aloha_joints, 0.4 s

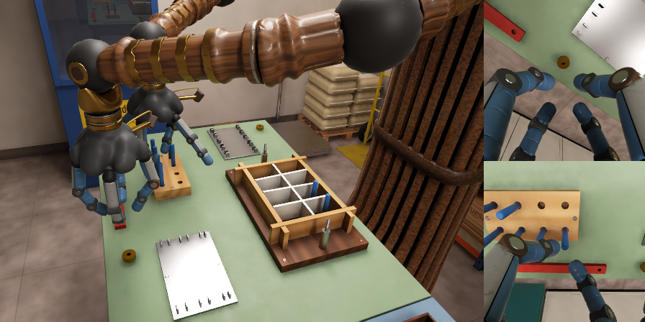R joints 29 67 -95 82 68 -83 10, 730 -92 988, 0 -1 -100, 71 71 -1, 24, tips 0 -22 179, 146 0 158, 0 22 179, -146 0 158. L joints 19 73 -93 56 77 -79 31, 842 125 1007, -1 0 -100, -99 13 1, 41, tips 0 30 179, 31 0 179, 0 -30 179, -31 0 179. Torso joints 544. Base. Camera 829 722 1475, -32 -78 -53, -94 35 5
[0.337, 1.269, -1.615, 0.977, 1.341, -1.372, 0.544, 0.21, 0.000, 0.030, 0.179, 0.031, 0.000, 0.179, 0.000, -0.030, 0.179, -0.031, 0.000, 0.179, 0.504, 1.171, -1.653, 1.425, 1.179, -1.442, 0.177, 0.12, 0.000, -0.022, 0.179, 0.146, 0.000, 0.158, 0.000, 0.022, 0.179, -0.146, 0.000, 0.158, 0.544, 0.000, 0.000, 0.000]

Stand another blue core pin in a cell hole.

[0.337, 1.269, -1.615, 0.977, 1.341, -1.371, 0.543, 0.21, 0.000, 0.030, 0.179, 0.031, 0.000, 0.179, 0.000, -0.031, 0.179, -0.030, 0.000, 0.179, 0.500, 1.138, -1.661, 1.393, 1.153, -1.407, 0.159, 0.12, 0.000, -0.021, 0.178, 0.146, 0.000, 0.158, 0.000, 0.022, 0.179, -0.146, 0.000, 0.158, 0.544, 0.000, 0.000, 0.000]
